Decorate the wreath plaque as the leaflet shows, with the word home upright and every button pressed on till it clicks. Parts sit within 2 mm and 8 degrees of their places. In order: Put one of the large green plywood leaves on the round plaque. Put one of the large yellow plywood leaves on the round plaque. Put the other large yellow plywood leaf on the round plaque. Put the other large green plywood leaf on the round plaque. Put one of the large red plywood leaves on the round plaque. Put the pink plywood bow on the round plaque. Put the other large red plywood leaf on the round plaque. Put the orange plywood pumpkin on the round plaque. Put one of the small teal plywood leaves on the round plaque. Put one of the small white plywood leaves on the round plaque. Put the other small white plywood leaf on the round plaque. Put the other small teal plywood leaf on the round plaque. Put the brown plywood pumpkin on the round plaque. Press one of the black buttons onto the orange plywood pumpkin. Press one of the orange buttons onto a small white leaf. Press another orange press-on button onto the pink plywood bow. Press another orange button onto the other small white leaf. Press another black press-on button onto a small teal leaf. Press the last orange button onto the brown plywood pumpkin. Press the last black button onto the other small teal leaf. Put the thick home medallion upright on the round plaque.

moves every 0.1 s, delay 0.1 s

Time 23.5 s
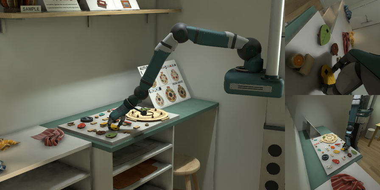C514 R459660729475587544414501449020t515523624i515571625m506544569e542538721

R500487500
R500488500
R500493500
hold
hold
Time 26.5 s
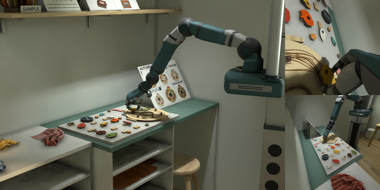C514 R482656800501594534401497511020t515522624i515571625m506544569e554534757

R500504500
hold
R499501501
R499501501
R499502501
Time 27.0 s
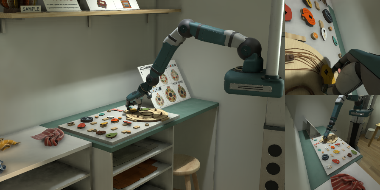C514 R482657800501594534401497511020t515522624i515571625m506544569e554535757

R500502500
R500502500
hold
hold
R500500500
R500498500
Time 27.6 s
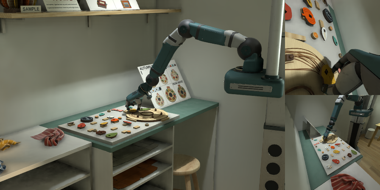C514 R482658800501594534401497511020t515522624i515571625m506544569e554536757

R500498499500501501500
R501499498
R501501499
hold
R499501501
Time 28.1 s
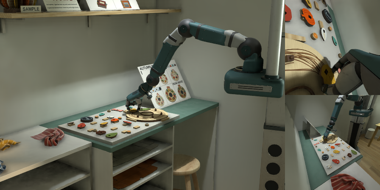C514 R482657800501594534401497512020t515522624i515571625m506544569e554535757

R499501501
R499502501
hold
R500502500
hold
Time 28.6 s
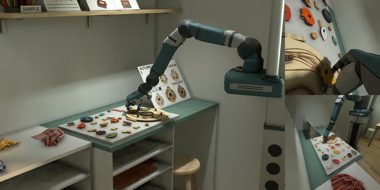C514 R482658801501594534401497512020t515522624i515571625m506544569e554536757

hold
Rt500502500i500498500
Rt500499500i500499500
Rt500498500i500502500
Rt500495500i500504500
Rt500493500i500506500m500500501
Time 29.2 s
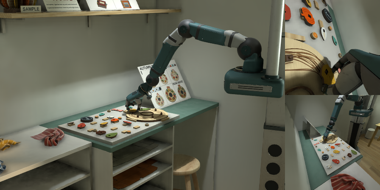C514 R482658801501594534401497512021t515522624i515572625m506544569e554536757

Rt500492501i500505500m500500503
Rt500492501m500500504
Rt501493501m500500504
hold
hold
hold
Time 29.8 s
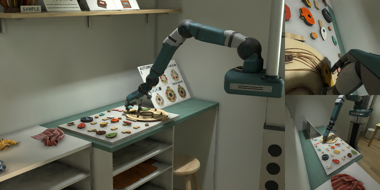C514 R481658801501594534401497512031t514514625i515578625m506544574e554536757

R500495499t502492500i500504500
R500487499t502491499
R500482500500500500500t501497500
R500483500t500502500
R500489500t499504500
hold
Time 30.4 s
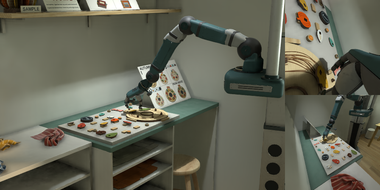C514 R482653800501594534401497512040t516507624i515582625m506544574e555531757

hold
Rt500501500
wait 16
Rt500498501i500504501
Rt500491501i500512501
Rt500483500i500518499
Rt501481498i501518497
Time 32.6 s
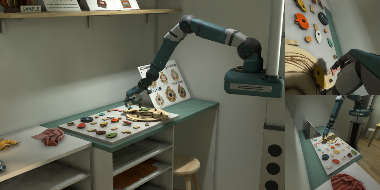C514 R482651800501594534401497512047t515505625i514591626m506544574e555530756

Rt501486498
hold
Rt500497499
hold
Rt500504501i500497501
R500499501496501495500t500515501i500482498
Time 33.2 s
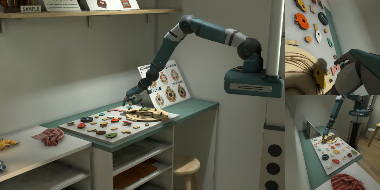C514 R482651800501594534401497512072t516488623i515605623m506544574e555530756

R499498503492502489500t500516499i500482497
R498497505489502485500t500513496i500485490
R498497505488502483500t500510490i501488485
R499498503491502488500t500511484i501491488
R499499501496501495500t500508488i500497493
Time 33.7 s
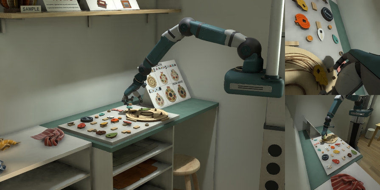C514 R482650801521596521403518514039t516508620i516581614m506544574e555533757

R500499500t500505492i500499498
R500499500500500500500t499501501i500497499
Rt500501499i500499500
R500507500t500501499
R500517500
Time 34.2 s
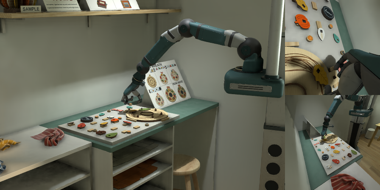C514 R482650802525595517404523514028t516516608i516575607m506544574e554535758

R500523500
R500524500
R500519500
R501511500
R500504500
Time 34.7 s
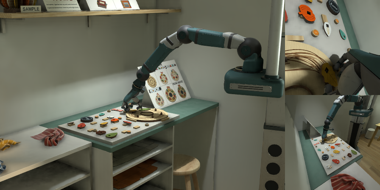C514 R482660802526595517404523514027t516517607i516576607m506544574e553543759

hold
hold
Rt500501500i500498501
Rt501505500i501495501
hold
Rt501504500i501495500
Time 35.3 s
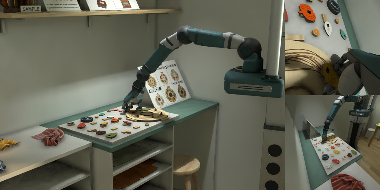C514 R482661802525595517404523514023t517520607i517572608m506544574e553544759

Ri500495500
Rt500498499i500499499
Rt499501499i500497498m500500498
Rm500500497
Rm500500497
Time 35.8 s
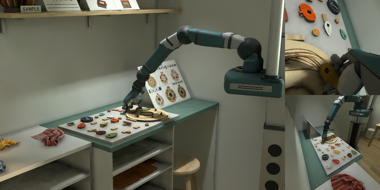C514 R482661802525595517404523514021t516520607i517569607m506544573e553544759

R500498500t500502499m500500497
R500496500m500500497
R500490500
R500485500
R500482500
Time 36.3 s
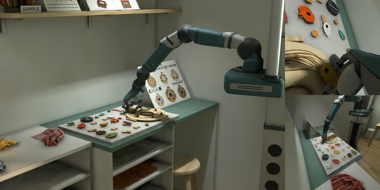C514 R482658802525595517404523514021t517521607i517570607m506544568e553542759

R500483500
R500488500
R501495500
hold
hold
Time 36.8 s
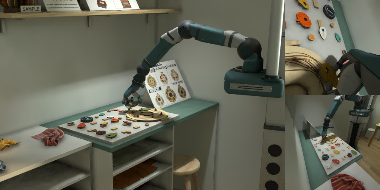C514 R482652801525595517404523514021t517521607i517570607m506544568e554537758

R500504500504500506500
R500508500508500512500
R501511500507500510500
R501512500503500505500
R501509500501500502500
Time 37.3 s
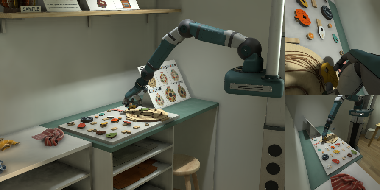C514 R481655802514596524402511515021t517521607i517570607m506544568e554535758

hold
hold
hold
R500503499500499500500
R501505498
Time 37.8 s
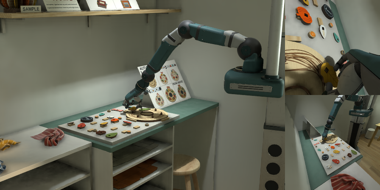C514 R482657802513596525402509515021t517521607i517570607m506544568e554537758

R501505499
R500504500
R500503500
R500502500
R500502501
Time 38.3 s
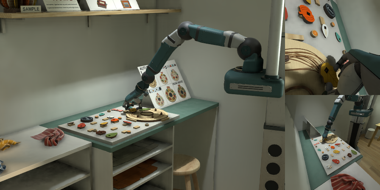C514 R482659802513596525401509515021t517521607i517570607m506544568e553538758

R500502501
R500502500500500500500
R500502500
hold
hold
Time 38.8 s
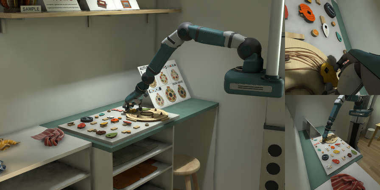C514 R482660802513596525402509515021t517521607i517570607m506544568e553539758

hold
Rt500501500i500498500
Rt501500500i500499500
Rt500498500i500502500
Rt498496500i500505500
Rt498496500i499506500
Rt499498500m500500503
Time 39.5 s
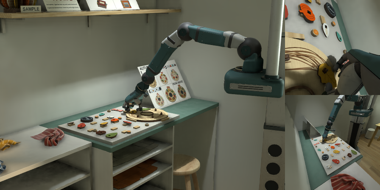C514 R482660802513596526402509515022t517520607i517571608m506544568e553539758

Rt501499500m500500504
Rm500500504
Rm500500503
hold
hold
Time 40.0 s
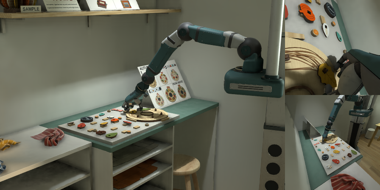C514 R482660802513596526402509515028t516517607i516576608m506543573e553539758

R497496496500499500500m500500501
R492492489500498500500
R482491475499496499500
R473494462497494498500
R468495455497493498500
R466495452497493498500
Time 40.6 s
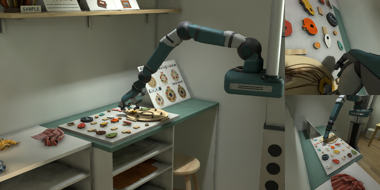C514 R475657792513596525401511509028t517517607i516576608m506543574e551538753

R465494451497493498500
R465494450497493498500
R465495449497494498500
R465496450497494498500
R465495452498494498500
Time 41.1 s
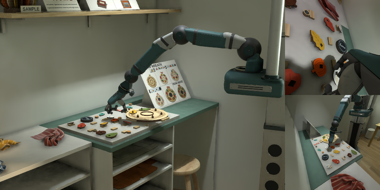C514 R458655767514597521401515496028t517517607i516576608m506543574e545543740

R468495455498494498500
R476496465499496499500
R485498477499498500500
R493499489
R497500495
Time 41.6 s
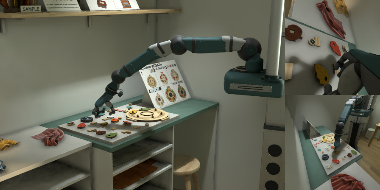C514 R445653747515597520402518488028t517517607i516576608m506543574e541554731

R499499499500500500500
hold
R500500500
R500502500t500501500
R500510500
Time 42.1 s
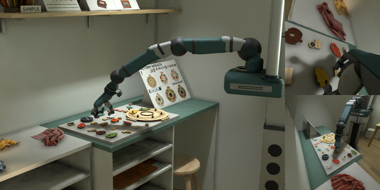C514 R444653746515597519402518487028t517517607i516576608m506543574e541555730

R500518501
R501524501
R500523501
R500517500
R500510500
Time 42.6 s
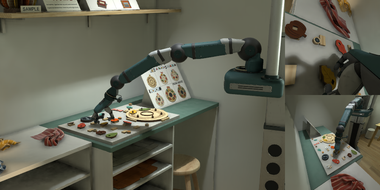C514 R444661746516597519402518487027t517518607i516576608m506543574e541565730

hold
R500501500
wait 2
Rt500505500i500495500
hold
Ri501495500
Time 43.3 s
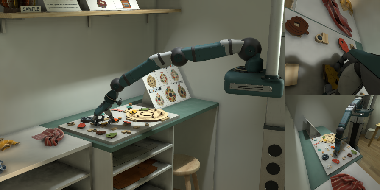C514 R444664746515597519402518487027t517518607i516576608m506543574e542568730

Ri501495500
Rt500498499i500499499
Rt500501499i500497499m500500497
R500499500t500500499i500500499
R500497500t500502500i500498500m500500497
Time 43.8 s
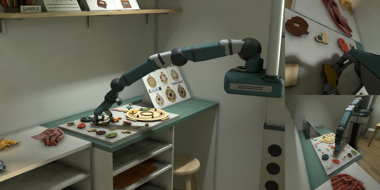C514 R444664746515597519402518487022t517520606i517570607m506543574e542568730

R500494500t500502500m500500497
R500490500m500500497
R500488500t500503499i500497499
R500487500
R501490500
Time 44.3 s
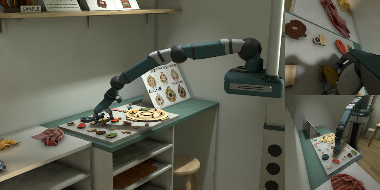C514 R444660746515597520402518487020t516522607i517570608m506544569e541564730

hold
hold
hold
R505496503
R513492506
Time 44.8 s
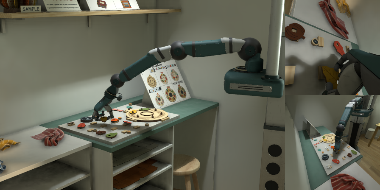C514 R444658746515597520402518487020t516522607i517570607m506543568e541561730

R528493513501502501500
R543497519501503501500
R553499524501504500500
R556499526501504500500
R556499526501505500500
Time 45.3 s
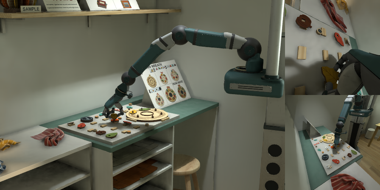C514 R460655754514597520402516491020t516522607i517570607m506543568e544539735

R556500526502505500500t501502499m500500499
R556500527502505500500t501503499
R556500527502506500500i501496499m500501498
R556500527501507499500t500503499m500501498
R556500528501507499500m500501498
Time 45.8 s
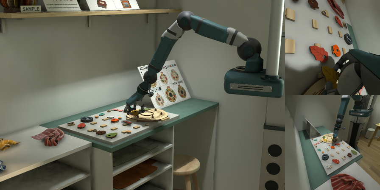C514 R486655766514596522401515500019t517522607i517570607m506544568e552523743

R556499528502507500500i500496499m500500498
R554500527502508500500
R549502525501508500500
R541505521501507499500
R525507514
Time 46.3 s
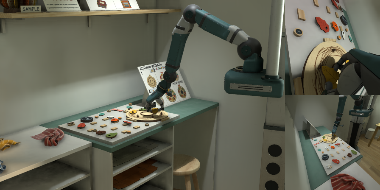C514 R516655781517596522402514515020t517522607i517570607m506544565e560516754

R510507506t499502499i500497500
R503505502i500498500m500500502
hold
Rm500500502
Rm500500502
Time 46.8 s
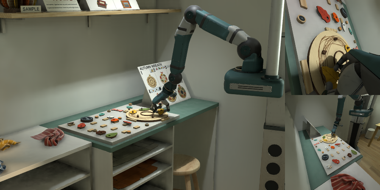C514 R522658784519596522403515518020t517523607i517570608m506544566e562518757

hold
R500503499499500499500
R500506499498500497500
R500506499
R500504499
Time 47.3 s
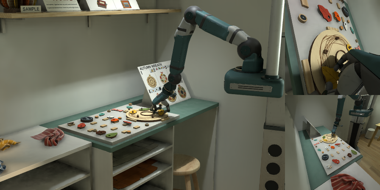C514 R523659784521596521403517518020t517523607i517570608m506544568e561518758

R500503500
R500502501500501500500
hold
R500501501
R500502501
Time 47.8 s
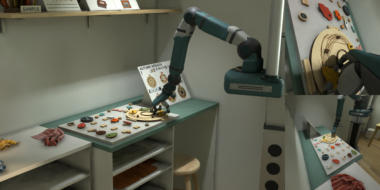C514 R523661784521596520403518518020t517523607i517570608m506544568e561520758

hold
hold
hold
R500501500t500501500i500498500
Rt501500500i500499500
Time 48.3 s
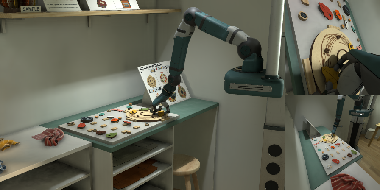C514 R523661784521596520403518518020t517523607i517570608m506544568e561520758

Rt500498500i500502500
Rt499495500i499505500
Rt498494500i499507500m500500502
Rt499497500i499507500m500499504
Rm500499505
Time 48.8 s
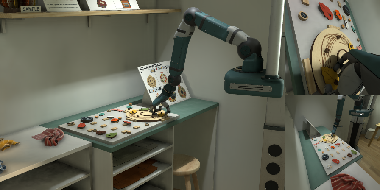C514 R523661784521596520403517518027t516517607i516575608m506544569e561520758

Ri500504500
Rm500500502
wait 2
R502494501i499501500m500500501
R507487501500501500500
R519478500500503500500i500498500
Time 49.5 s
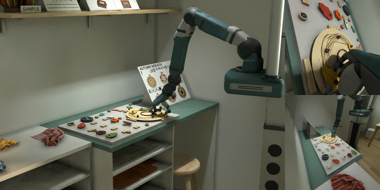C514 R523660784521596520403517518029t516517607i516579607m506543574e561520758

R531471499500504500500
R538467500500505500500
R540466500500506499500
R541465500499507499500
R541465500499507499500
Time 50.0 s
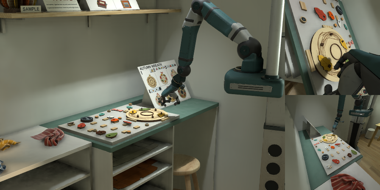C514 R538646784522596519405517526028t516517607i516577607m506543574e572504757

R540466501500507499500
R538469501500507500500
R529477501500506500500
R520485501500504499500
R510493502
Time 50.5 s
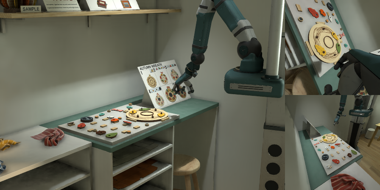C514 R556629784524596516409517537028t516517607i516577607m506543574e589489751

hold
hold
hold
hold
B500500506
B500500515
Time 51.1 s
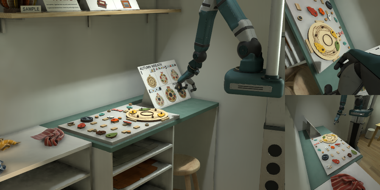C514 R559628784525596516409517538028t516517607i516577607m506543574e591487751

B500500528
R500500499500500500500 B500500539
B500500549
B500500558
R499500500 B500500566
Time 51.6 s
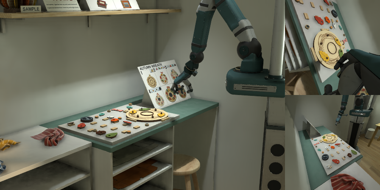C514 R551628775523596518406518528028t516517607i516577607m506543574e587487745

B500500572
R500500499 B500500577
B500500581
B500500583
B500500582
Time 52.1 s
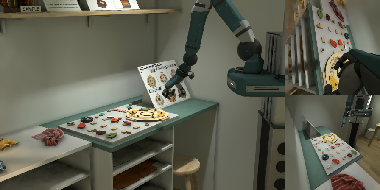C514 R537628750518596523402518502028t516517607i516577607m506543574e579487730

B500500580
B500500577
B500500573
B500500566
B500500558
